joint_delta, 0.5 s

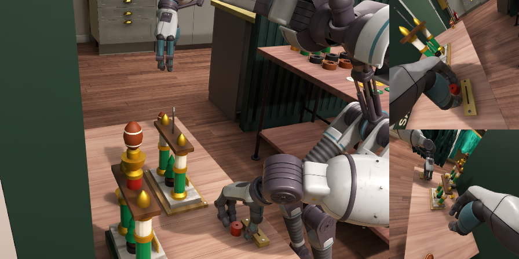R joints 137 64 -95 118 100 -57 -1, 653 -183 297, 0 0 -100, 58 82 0, 16, tips 21 39 153, 34 75 155, 9 76 154. L joints 67 64 -43 104 97 -66 -50, 644 317 26, -1 -1 -100, -26 97 0, 44, tips 22 -26 153, 33 -90 155, 9 -91 154. Torso joints 378. Base. Camera 1096 944 698, -39 -79 -47, -91 41 6

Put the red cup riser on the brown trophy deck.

R500500500500500500500499t500500500i500500500 L500500500500500500500482t500491500i500510500m500510500 B500500500
